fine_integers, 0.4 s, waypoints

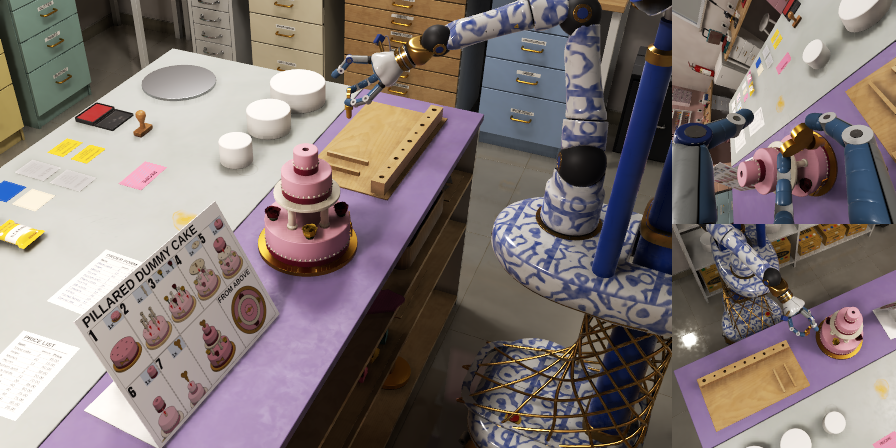R 636 87 328, 77 34 -54, -50 -21 -84, 63, tips 0 -47 147, 31 18 148, -31 18 148. Base. Camera -163 1659 1245, 37 -71 -60, -88 -47 0
63566,8695,32819,-18502,12260,-6578,6295,0,-4680,14674,3081,1834,14763,-3104,1776,14763,0,0,0

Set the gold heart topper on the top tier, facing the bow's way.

63742,22992,36900,-18989,11147,-5996,4753,0,-4677,14672,2019,1750,14542,-1980,1593,14532,-3,18,0
